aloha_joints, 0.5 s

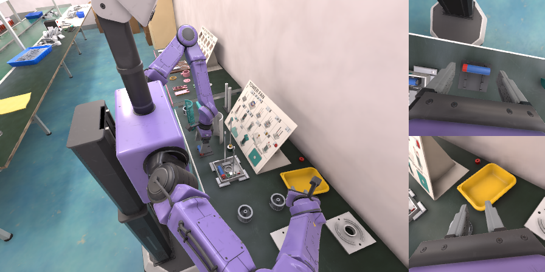R joints 123 76 28 115 123 16 -55, 508 -259 110, 51 58 -64, 75 -66 0, 34. L joints 126 30 26 138 92 48 -118, 250 173 59, -26 1 -96, 3 100 0, 85. Torso joints 726. Base. Camera 82 -530 812, 19 70 -69, 94 -33 -7
[2.201, 0.530, 0.460, 2.416, 1.598, 0.835, -2.057, 0.90, 2.140, 1.333, 0.493, 2.003, 2.153, 0.286, -0.957, 0.36, 0.726, 0.000, 0.000, 0.000]

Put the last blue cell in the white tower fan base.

[2.098, 0.485, 0.443, 2.361, 1.523, 0.768, -1.981, 0.90, 2.138, 1.333, 0.495, 2.002, 2.155, 0.286, -0.959, 0.36, 0.726, 0.000, 0.000, 0.000]
